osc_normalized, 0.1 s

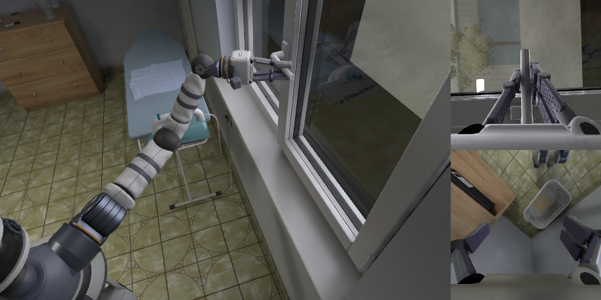R 344 -221 1127, 0 0 -100, 0 100 0, 120. L 356 724 1267, 95 33 -2, -3 2 -100, 16. Camera 576 71 1688, -39 56 -73, 87 48 -9

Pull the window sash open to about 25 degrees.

[0.000, 0.000, 0.000, 0.000, 0.000, 0.000, -1.00, -0.057, -0.080, 0.001, 0.007, 0.006, 0.061, 0.99]
